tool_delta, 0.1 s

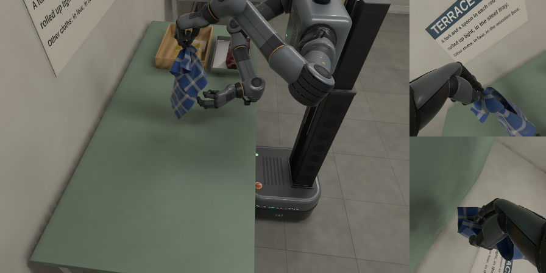R -1 819 985, -88 18 45, -45 0 -89, 34, tips 17 22 124, 26 72 124, 6 72 124, -13 40 66. L -63 547 950, -21 97 10, 97 22 -8, 0, tips 16 -37 125, 24 -51 125, 6 -49 126, -14 -43 56. Base. Camera 963, 1 73 68, 100 -1 0

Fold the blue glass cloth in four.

R500500500500500500501t500500500i500500500m500500500r500500500 L500500500500500500501t503476491i499513494m500511494r500500501 B500500500
